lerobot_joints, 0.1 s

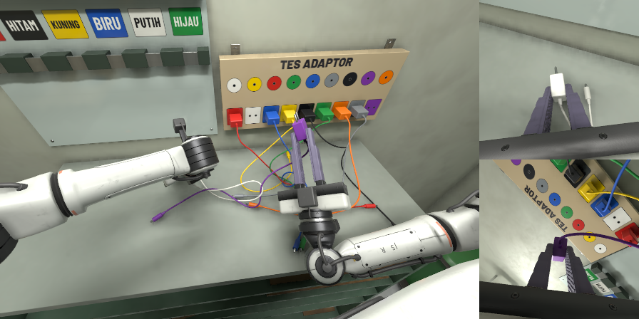R joints 34 60 -89 128 -78 -103 67, 440 -303 221, 84 -29 46, 52 68 -52, 23. L joints 80 -1 -97 74 -140 85 98, 607 -20 52, 64 19 -74, 28 -96 0, 23. Torso joints 377. Base. Head -22 43. Camera 147 -31 501, 68 -27 -68, -38 -93 0
{"right_j1.pos": 33.8, "right_j2.pos": 59.7, "right_j3.pos": -88.6, "right_j4.pos": 127.9, "right_j5.pos": -78.3, "right_j6.pos": -102.8, "right_j7.pos": 67.5, "right_grip.pos": 18, "left_j1.pos": 79.8, "left_j2.pos": -1.3, "left_j3.pos": -96.9, "left_j4.pos": 74.2, "left_j5.pos": -140.4, "left_j6.pos": 85.4, "left_j7.pos": 98.3, "left_grip.pos": 18, "t1.pos": 376.8, "forward.pos": 0.0, "left.pos": 0.0, "turn_left.pos": 0.0, "pan.pos": -22.1, "tilt.pos": 43.1}

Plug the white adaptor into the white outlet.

{"right_j1.pos": 30.1, "right_j2.pos": 65.2, "right_j3.pos": -83.5, "right_j4.pos": 131.1, "right_j5.pos": -73.0, "right_j6.pos": -105.6, "right_j7.pos": 67.2, "right_grip.pos": 0, "left_j1.pos": 81.3, "left_j2.pos": 2.6, "left_j3.pos": -96.0, "left_j4.pos": 78.6, "left_j5.pos": -139.4, "left_j6.pos": 86.8, "left_j7.pos": 98.0, "left_grip.pos": 0, "t1.pos": 376.6, "forward.pos": 0.0, "left.pos": 0.0, "turn_left.pos": 0.0, "pan.pos": -22.0, "tilt.pos": 43.1}
